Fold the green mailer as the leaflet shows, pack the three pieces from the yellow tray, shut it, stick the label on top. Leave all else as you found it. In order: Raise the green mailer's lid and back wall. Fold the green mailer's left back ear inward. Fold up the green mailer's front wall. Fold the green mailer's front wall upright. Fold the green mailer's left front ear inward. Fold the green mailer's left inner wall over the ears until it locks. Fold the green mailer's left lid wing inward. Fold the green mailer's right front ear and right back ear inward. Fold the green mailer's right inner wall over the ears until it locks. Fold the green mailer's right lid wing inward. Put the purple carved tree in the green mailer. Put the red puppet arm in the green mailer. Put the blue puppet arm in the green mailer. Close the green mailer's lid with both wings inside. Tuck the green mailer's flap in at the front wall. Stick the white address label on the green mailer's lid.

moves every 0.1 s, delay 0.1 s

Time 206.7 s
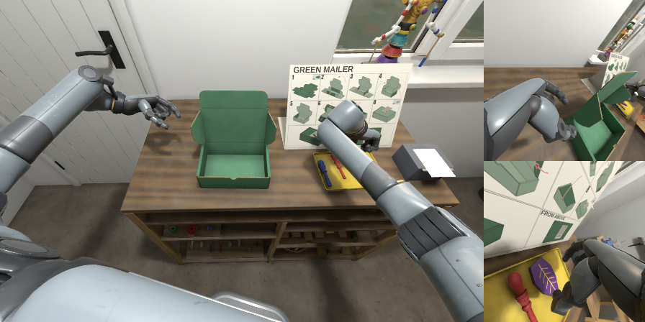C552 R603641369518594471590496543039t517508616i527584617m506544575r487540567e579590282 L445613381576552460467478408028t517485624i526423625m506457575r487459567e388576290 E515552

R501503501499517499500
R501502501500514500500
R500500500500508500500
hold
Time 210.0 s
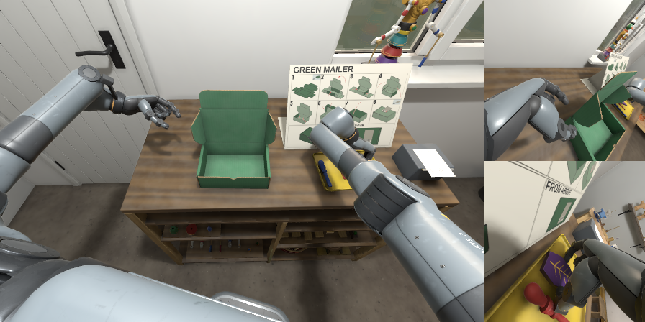C552 R603653367510594468599496517031t516514610i527578611m506544567r487541559e563583291 L445613382576552460467478408028t517485624i526423625m506457575r487459567e388576290 E515552

R500501499m500500497
R499492499r500501499e520505494
R498480499e530505491
R491471498m500501499r500501499e528504490
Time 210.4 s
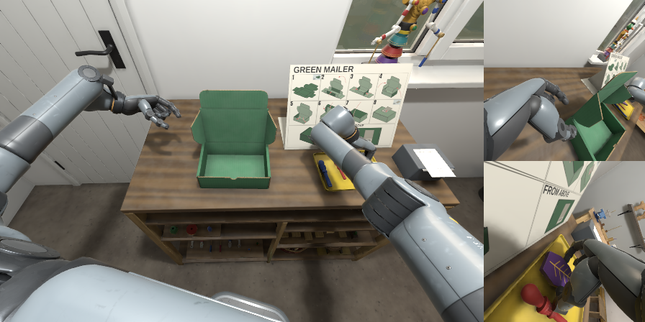C552 R602649366510594467598495517031t517513610i527578611m506544564r487542557e570584288 L445613381576551460467477408028t517485624i526423625m506457575r487459567e388576290 E515552

R481466495
R470464493500499500500
R462465492500497500500e513502494
R463473491499491500500
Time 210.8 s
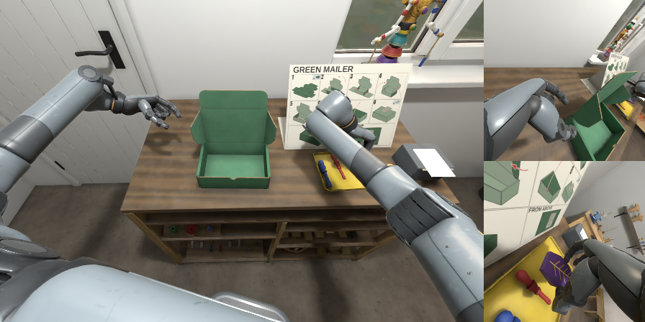C552 R590634364511594469598495519031t517513610i527578611m506545564r486542556e579586284 L445613381576551460467478408028t517485624i526423625m506457575r487459567e388576290 E515552

R469481492499486500500
R476490494499483500500
R482496496499482501500
R485499497500482501500
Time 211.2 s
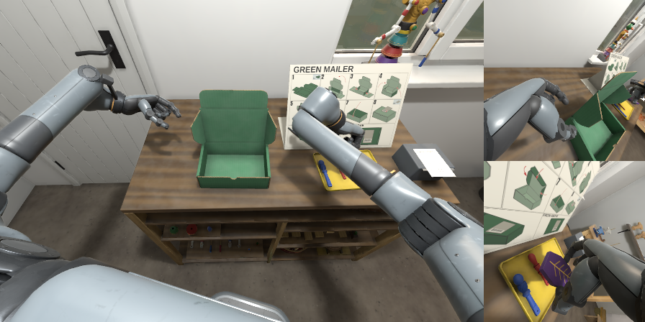C552 R579628361519594472590495542031t517513610i527578611m506545564r486542556e583589280 L445613382576551460467478408028t517485624i526423625m506457575r487459567e388576290 E515552

R486500496500482500500
R486500496500481500500
R487500496499482501500
R487500496499482501500
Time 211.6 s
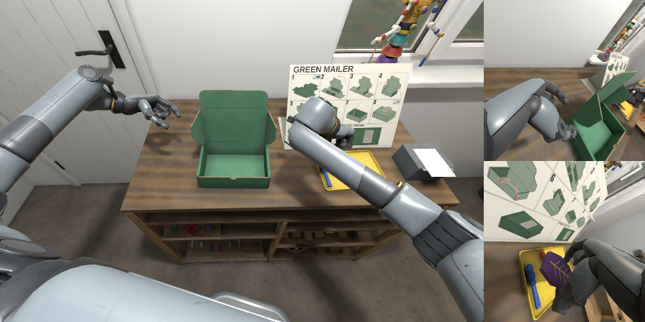C552 R573628360526594478575495566031t517513610i527578611m506545564r486542556e589591275 L445613382576551460467478408028t517485624i526423625m506457575r487459567e388576290 E515552

R486500496500482500500e513498491
R487500496500482500500
R487500496500482501500
R487500496500482501500
